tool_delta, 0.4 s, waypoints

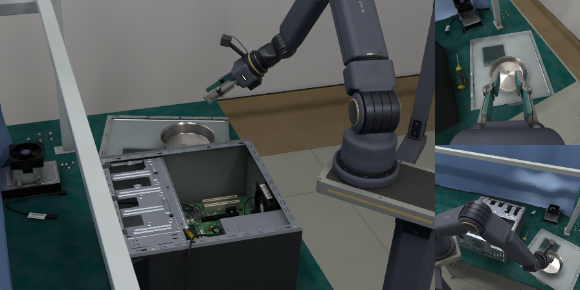R 10 886 1627, -75 65 10, 13 -1 99, 29. Camera 1068, 1 54 84, 100 -3 0

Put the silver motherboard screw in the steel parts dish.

R502500495501501501500
